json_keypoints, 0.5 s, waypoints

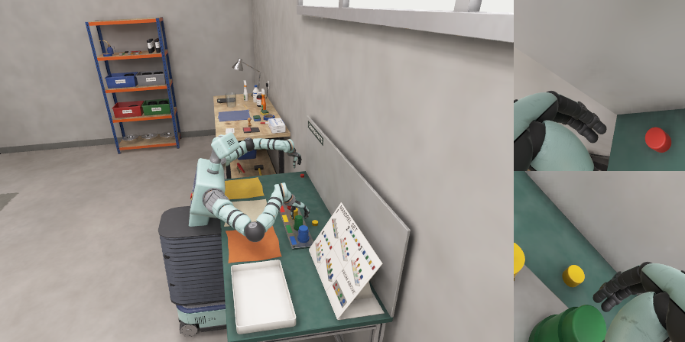R 543 -254 86, 0 -1 -100, 100 0 0, 55, tips 13 5 104, 18 73 105, 4 73 106. L 668 351 94, 0 0 -100, -70 -72 0, 48, tips 13 -9 105, 17 -70 105, 4 -70 105. Base. Camera 188 -1733 1131, 8 89 -45, 99 -12 -4
{"right": {"points": [542.9, -252.6, 205.8, 505.9, -253.7, 85.7, 580.8, -253.5, 86.0], "thumb": [12.7, 5.2, 104.3], "index": [17.9, 72.8, 105.5], "middle": [3.8, 72.7, 105.7]}, "left": {"points": [668.0, 350.4, 214.2, 643.9, 326.3, 94.2, 691.2, 374.9, 94.2], "thumb": [13.0, -9.1, 104.7], "index": [17.4, -69.6, 105.4], "middle": [3.7, -69.5, 105.0]}, "base": [0.0, 0.0, 0.000]}

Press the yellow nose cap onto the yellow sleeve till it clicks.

{"right": {"points": [589.0, -236.4, 228.1, 552.0, -234.7, 107.9, 626.8, -240.1, 108.2], "thumb": [12.3, 5.1, 104.3], "index": [17.8, 72.7, 105.4], "middle": [3.9, 72.9, 105.8]}, "left": {"points": [667.8, 350.5, 214.4, 643.9, 326.4, 94.5, 691.1, 374.9, 94.4], "thumb": [12.9, -9.4, 104.7], "index": [17.3, -69.8, 105.4]}, "base": [0.1, -0.1, 0.000]}
